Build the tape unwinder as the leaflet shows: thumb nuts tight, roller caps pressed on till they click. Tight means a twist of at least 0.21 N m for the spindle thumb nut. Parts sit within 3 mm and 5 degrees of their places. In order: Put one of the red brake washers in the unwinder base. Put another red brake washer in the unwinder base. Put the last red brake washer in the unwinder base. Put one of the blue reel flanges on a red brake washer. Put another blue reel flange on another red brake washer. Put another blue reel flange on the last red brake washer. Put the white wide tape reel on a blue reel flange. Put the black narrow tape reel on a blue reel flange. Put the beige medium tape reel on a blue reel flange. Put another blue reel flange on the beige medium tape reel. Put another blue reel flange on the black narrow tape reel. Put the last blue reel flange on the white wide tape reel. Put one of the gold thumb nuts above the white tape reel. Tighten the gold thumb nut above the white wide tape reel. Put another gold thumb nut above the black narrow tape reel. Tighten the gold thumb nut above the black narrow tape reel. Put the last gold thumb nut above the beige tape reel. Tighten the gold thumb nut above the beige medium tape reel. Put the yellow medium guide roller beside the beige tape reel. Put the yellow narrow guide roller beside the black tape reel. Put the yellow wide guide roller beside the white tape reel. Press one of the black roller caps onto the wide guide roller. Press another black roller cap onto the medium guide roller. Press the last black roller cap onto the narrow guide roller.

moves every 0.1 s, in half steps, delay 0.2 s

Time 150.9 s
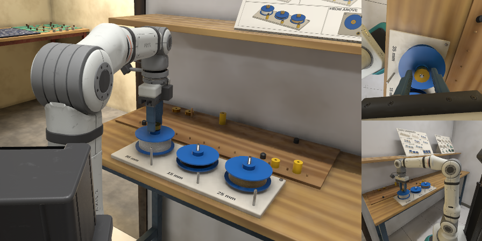C523 R484598460500600500510500600040e461539371

R500500500502418501480
R500500500502454501500
hold
hold
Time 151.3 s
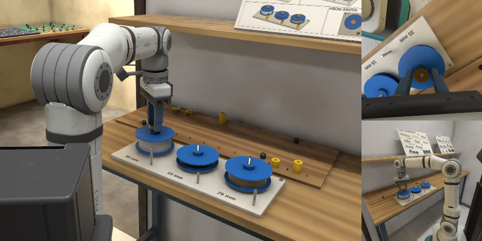C523 R484598460500600500452500588040e461539370

hold
hold
hold
hold
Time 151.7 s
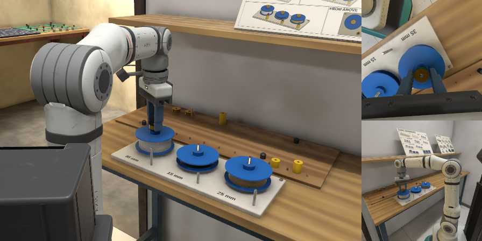C523 R484598460500600500452499588031e461539370

R500500500500514500500
R500500500500558500500
R500500500500598500500
R500500500500616500500
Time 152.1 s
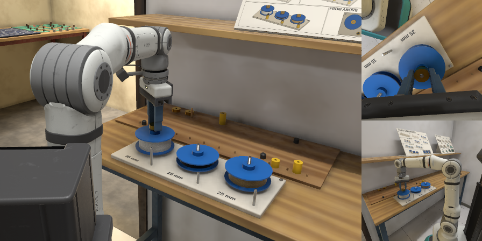C523 R484598460500600501468499595031e461539370

R500500500500620500500
R500500500500620500500
R500500500500620500500
R500500500500620500500
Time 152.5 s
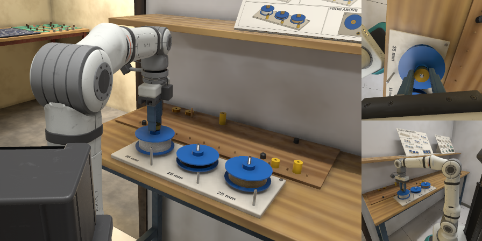C523 R484598460500600501551499586031e461539370

R500500500500618500500
R500500500500618500500
R498500499500620500500
R498500499500620500500
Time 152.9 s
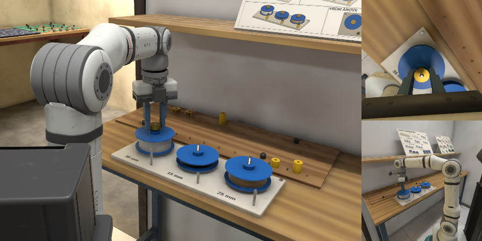C523 R485598460500600500599500517031e461539370

R498500499500620500500
R498500499500620500500
R498500499500620500500
R498500499500620500500
